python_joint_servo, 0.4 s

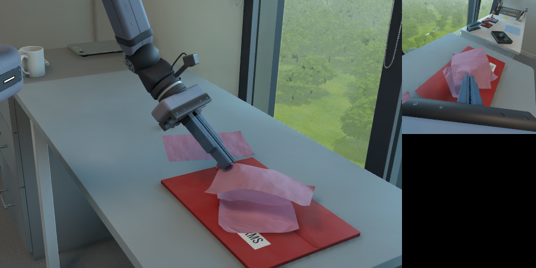R joints -50 59 101 -94 46 -26, 521 250 81, 73 -24 -64, -32 -95 -1, 2. Torso joints 840. Camera 699 -669 556, -22 88 -41, 97 26 3
arm.servo_j([-0.881, 1.033, 1.760, -1.635, 0.805, -0.450])
arm.gripper.move(0.002)
torso.move(0.840)

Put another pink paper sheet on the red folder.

arm.servo_j([-0.903, 1.170, 1.689, -1.681, 0.815, -0.358])
arm.gripper.move(0.005)
